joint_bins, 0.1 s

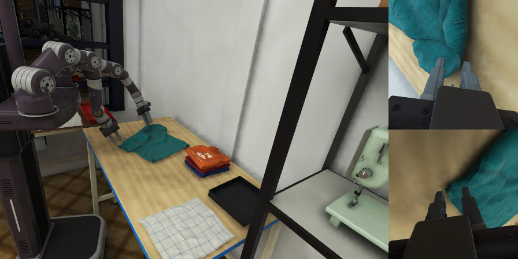R joints -62 56 35 84 54 -23 -109, 318 143 44, 42 11 -90, 81 41 43, 28. L joints 43 90 6 46 -129 -53 -40, 521 435 43, 41 -46 -79, -51 60 -62, 28. Torso joints 841. Base. Camera 409 -1117 711, 26 87 -41, 97 -24 11

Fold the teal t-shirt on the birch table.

128 118 128 137 129 129 127 87 131 118 131 136 127 127 125 87 128 128 128 128
